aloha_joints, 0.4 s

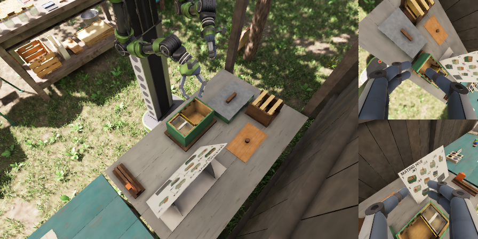R joints 0 -20 137 1 -54 114, 489 -295 407, 58 -58 -57, -70 -71 0, 37, tips 0 -28 145, 12 27 147, -12 27 147. L joints -31 -17 138 18 -62 149, 398 4 366, 36 -18 -92, 47 -81 35, 29, tips 0 23 146, 12 -22 147, -12 -22 147. Torso joints 831. Base. Camera 816 -748 1090, -37 39 -84, 79 61 -6
[-0.539, -0.299, 2.405, 0.310, -1.078, 2.602, 0.23, 0.000, 0.023, 0.146, 0.012, -0.022, 0.147, -0.012, -0.022, 0.147, -0.004, -0.342, 2.398, 0.016, -0.941, 1.984, 0.30, 0.000, -0.028, 0.145, 0.012, 0.027, 0.147, -0.012, 0.027, 0.147, 0.831, 0.000, 0.000, 0.000]

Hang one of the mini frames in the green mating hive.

[-0.530, -0.303, 2.409, 0.318, -1.079, 2.595, 0.23, 0.000, 0.024, 0.146, 0.012, -0.023, 0.146, -0.012, -0.023, 0.146, -0.014, -0.342, 2.401, 0.004, -0.943, 1.993, 0.30, 0.000, -0.028, 0.145, 0.012, 0.027, 0.147, -0.012, 0.027, 0.147, 0.831, 0.069, -0.092, -0.071]
